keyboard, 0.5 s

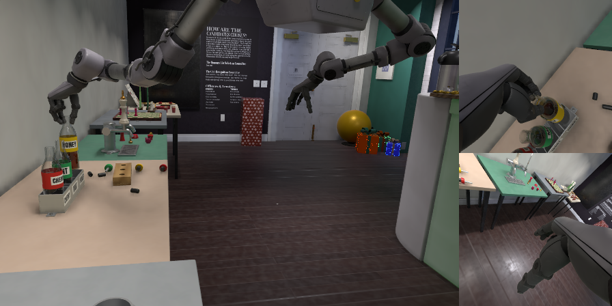R 307 148 1444, 0 100 0, -63 0 78, 96, tips 15 -12 123, 26 105 124, 5 106 125, -16 106 122, -40 102 103. L -553 182 1140, 0 100 0, 99 0 -16, 18, tips 15 -29 124, 22 -62 126, 5 -63 125, -12 -43 56, -28 -40 51. Base. Camera 1188, 1 24 97, 100 -3 0

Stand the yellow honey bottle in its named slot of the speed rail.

L> f51 w2 x15
